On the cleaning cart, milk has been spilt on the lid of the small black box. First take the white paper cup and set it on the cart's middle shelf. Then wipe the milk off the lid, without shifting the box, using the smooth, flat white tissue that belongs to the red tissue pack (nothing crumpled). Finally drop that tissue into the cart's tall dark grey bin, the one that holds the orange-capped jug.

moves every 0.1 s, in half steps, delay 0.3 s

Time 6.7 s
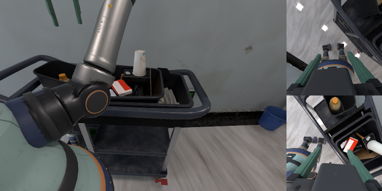C537 R427526392501600500564500577080e483498362 L375546329500600500565500576080e353498262

hold
R498506506496498505500
R494514513493496512500
R489526524488494521500
R486536530483492528500
R487540536481492534500
R485544539479494539500
R487544538479498542500
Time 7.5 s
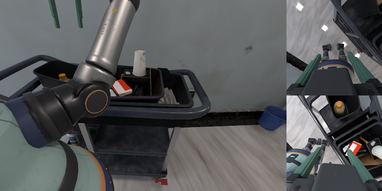C537 R425531397486599490559516579080e487504368 L375546329500600500565500576080e353498262

R491544541481502544500
R493542541482504542500
R495542542484508543500
R500542546485514542500
R504544549485518539500
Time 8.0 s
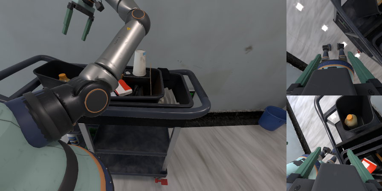C537 R422543407450582472545552573080e497523377 L375546329500600500565500576080e353498262

R508546555484524536500
R510548561485530532500
R517554565486536524500
R526558567486540517500
R537556563489542504500
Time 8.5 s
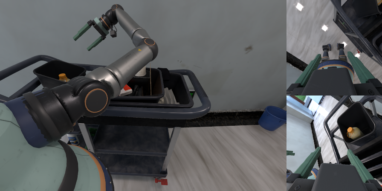C537 R423555422420554476534576555080e506547379 L375546329500600500565500576080e353498262

R551546555495544491500
R559536544501542480500
R566528532503538474500
R569524526505536468500
R566520519506534467500
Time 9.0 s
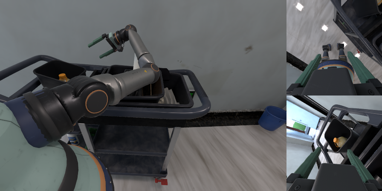C537 R434569438415553505551579534080e509568375 L375546329500600500565500576080e353498262

R564514512510532465500
R562512508511530463500
R559508506511530463500
R556504503513528464500
R556498501515528466500
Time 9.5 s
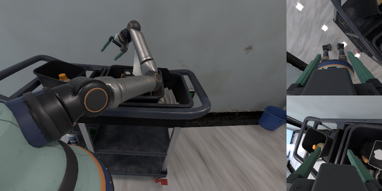C537 R452573443442574534581556518080e512573372 L375546329500600500565500576080e353498262

R555494498515528466500e512492492
R552490495517530465500
R551488494520530468500
R550486491521530471500
R553482488522530472500
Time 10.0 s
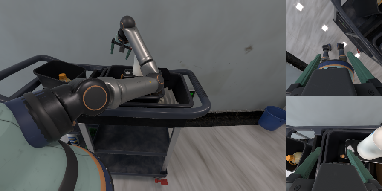C537 R468573443480580557597525499080e514573369 L375546329500600500565500576080e353498262

R554480484525530474500
R553480481527530478500
R551482481526530480500
R546486480524526483500
R535490482517520488500
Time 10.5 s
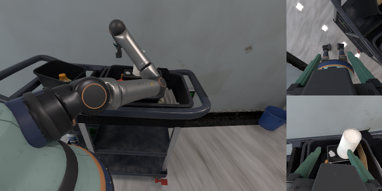C537 R482568439517565574596505474080e517576366 L375546329500600500565500576080e353498262

R525492484513514493500
R516496490507508495500
R508498496502504497500
hold
hold
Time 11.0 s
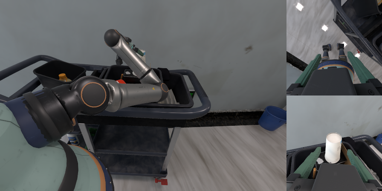C537 R491565435536550579591500458080e519580361 L375546329500600500565500576080e353498262

R504512518
R509524537500498500500e506500492
R514532550
R518536555
R522536556
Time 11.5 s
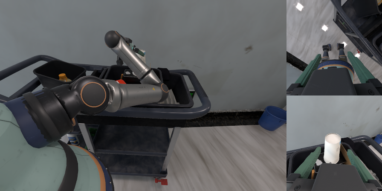C537 R492567439536549579591500458080e519580361 L375546329500600500565500576080e353499262

R523534554
R520528546
R515522535
R511514524
R508510516
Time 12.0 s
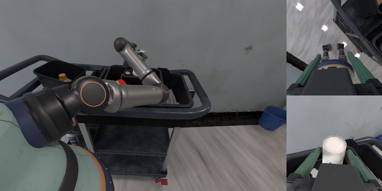C537 R497577453536550579591500458080e519581360 L375546329500600500565500576080e353499262

R504504508
hold
R500500500
R500500500500500500497e504492498
hold
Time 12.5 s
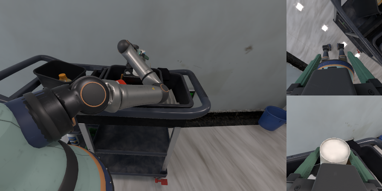C537 R499579457536549579591500458080e519581360 L375546329500600500565500576080e353499262

R500500500500500500496
hold
R500500500500500500497
hold
R500500500500500500497
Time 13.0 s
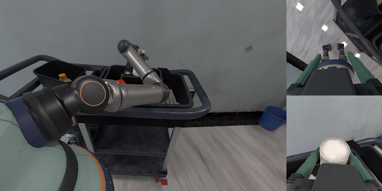C537 R499579457536549579591500459076e520580360 L375546329500600500565500576080e353498262

hold
R500500500500500500497
hold
hold
R500500500500500500496
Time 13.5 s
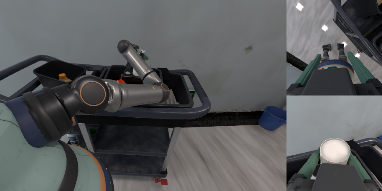C537 R499579457536549579591500459070e520580360 L375546329500600500565500576080e353498262

R500500500500500500509
R500500500500500500497
R500500500500500500496
R500500500500500500509
hold
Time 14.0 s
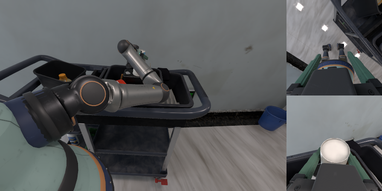C537 R499579457536549579591500459068e520580360 L375546329500600500565500576080e353498262

R500500500500500500497
R500500500500500500509
hold
hold
hold
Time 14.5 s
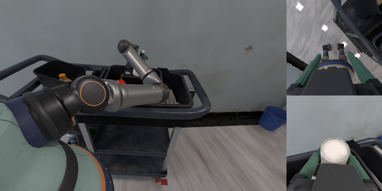C537 R499579457536549579591500459068e520580360 L375546329500600500565500576080e353498262

hold
hold
hold
hold
hold
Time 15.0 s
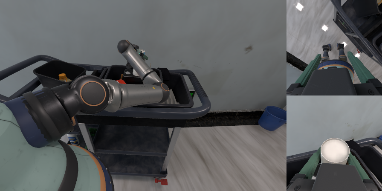C537 R499579457536549579591500459067e520580360 L375546329500600500565500576080e353498262

hold
hold
hold
hold
hold
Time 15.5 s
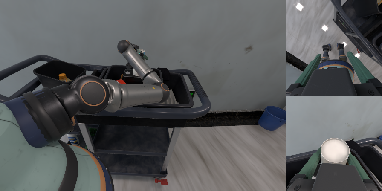C537 R499579457536549579591500459067e520580360 L375546329500600500565500576080e353498262

hold
hold
hold
hold
hold
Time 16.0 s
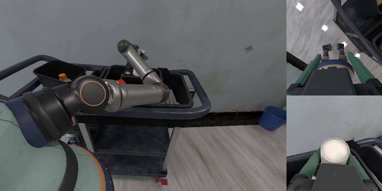C537 R499579457536549579591500459067e520580360 L375546329500600500565500576080e353498262

hold
hold
hold
hold
hold
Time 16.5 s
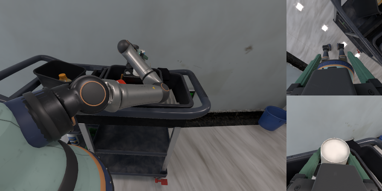C537 R499579457536549579591500459067e520580360 L375546329500600500565500576080e353498262

hold
hold
hold
hold
hold
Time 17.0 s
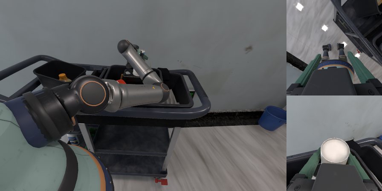C537 R499579457536549579591500459067e520580360 L375546329500600500565500576080e353498262

hold
hold
hold
hold
R500500500500500500509
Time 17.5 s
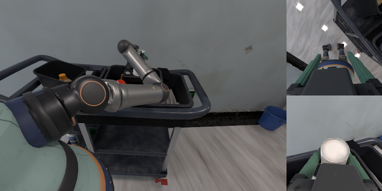C537 R499579457536549579591500459067e520580360 L375546329500600500565500576080e353498262

hold
hold
hold
hold
hold
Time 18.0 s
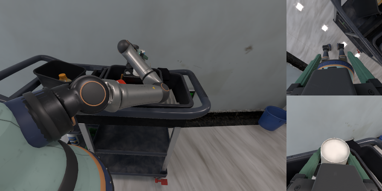C537 R499579457536549579591500459067e520580360 L375546329500600500565500576080e353498262

hold
R500500500500500500509
hold
hold
hold
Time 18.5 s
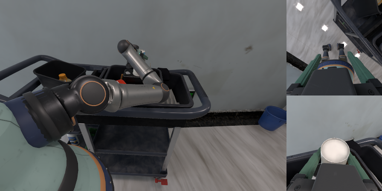C537 R499579457536549579591500459067e520580360 L375546329500600500565500576080e353498262

hold
R500480500500500500508
R500458500
R499436502501498506500
R502418501501498508500
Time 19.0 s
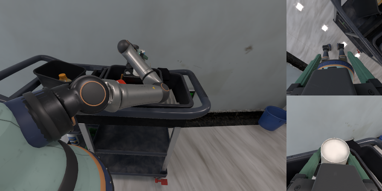C537 R499577457536549579591500459066e519579361 L375546329500600500565500576080e353498262

R517406498499500507500
R535400497499502504500
R553406494499504502508
R569412491498506499500
R578420485498508496500
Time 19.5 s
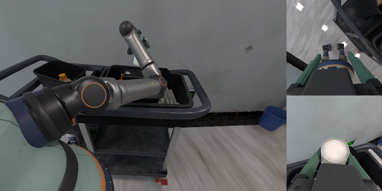C537 R503555457533551579591505459066e516572368 L375546329500600500565500576080e353498262

R582426481498508496500
R575440480498508496500
R566452481
R551466484498504499500
R536478487
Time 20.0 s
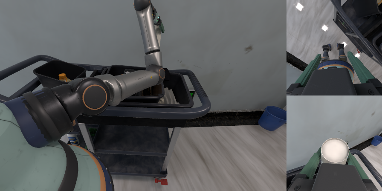C537 R523533453538552576589502454065e513563373 L375546329500600500565500576080e353498262

R518488494501502498508
hold
R500500500
hold
hold
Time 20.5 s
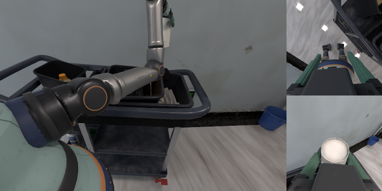C537 R532528450540552575588501452064e513561374 L375546329500600500565500576080e353498262

hold
R522490492
R547476479499502502500
R573466466
R590464454
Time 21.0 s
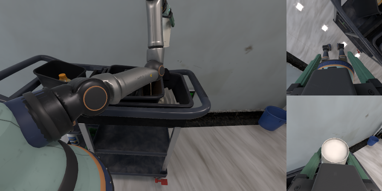C537 R533527450541552575588501452064e513560374 L375546329500600500565500576080e353498262

R604470442
R610480432
R612492423498500499500
R609504418500498497508
R601516411
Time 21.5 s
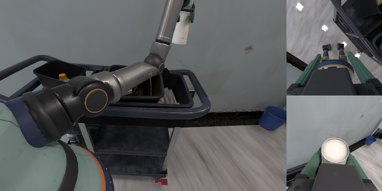C537 R559519436540552575588502452064e512553375 L375546329500600500565500576080e353498262

R594528404501500498500
R585538399501502498500
R578548396500502497500
R566558394
R557568392
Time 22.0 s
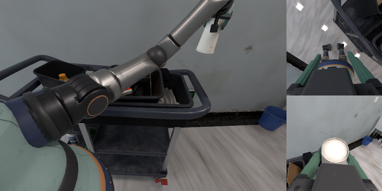C537 R583523414539551576589502453063e513547373 L375546329500600500565500576080e353498262

R545576395497502498500
R536584393494502498500
R526588396493500499500
R515594397493496499500
R504600401493494499500
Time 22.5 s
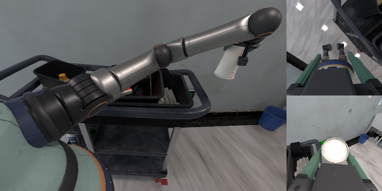C537 R600543383541551575588499453063e518543367 L375546329500600500565500576080e353498262

R495604409493492499500
R486606418493490499500
R475612422494488501500
R465614434496486502500
R457616445498484503500e524514460
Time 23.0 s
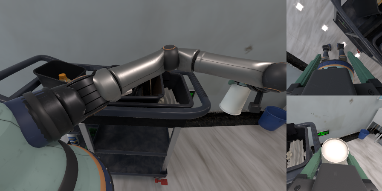C537 R601572357536555575591496459063e525542358 L375546329500600500565500576080e353498262

R447618458499482504500e521514461
R438620466501480506500
R432618479502478507500
R428614491505478507500
R419612502507478508500
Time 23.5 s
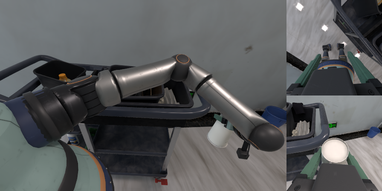C537 R588604342522557579596499474063e532547347 L375546329500600500565500576080e353498262

R414610511505478509500
R411606522506478512500e504546482
R410600526506480512500e502544481
R407596534504480514500e497546490
R404592541503480515500e491554505
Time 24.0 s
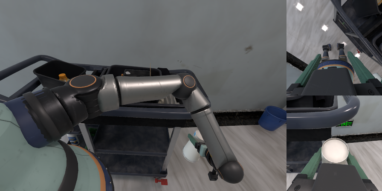C537 R565635344500552585599509494063e534559339 L375546329500600500565500576080e353499262

R402586550504478514500e485558516
R401582557504478514500e483552515
R405578562504480511500e479550517
R407574569505482509500e473552524
R414570583506482505500e473552522
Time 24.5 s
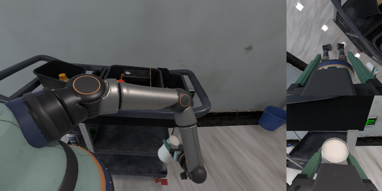C537 R539660356476546586596522515063e532574340 L375546329500600500565500576080e353499262

R425566591509484502500
R435564602510490497500
R451562607509494492500
R465566612508498486500
R476572608505500478500
